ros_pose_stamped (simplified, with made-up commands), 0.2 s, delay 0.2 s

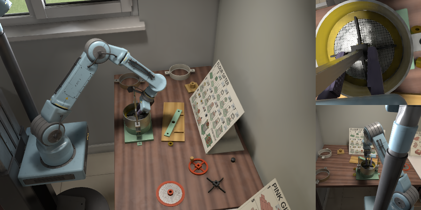R 458 178 127, -58 1 -82, 1 100 0, 31. Camera 468 -950 1153, 6 74 -67, 99 -12 -4
pose: {position: {x: 0.4583, y: 0.1781, z: 0.1272}, orientation: {x: -0.005, y: -0.953, z: -0.003, w: 0.302}}
gripper: {position: 0.0311}

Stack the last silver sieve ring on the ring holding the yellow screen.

pose: {position: {x: 0.4582, y: 0.1800, z: 0.1838}, orientation: {x: -0.004, y: -0.953, z: -0.003, w: 0.302}}
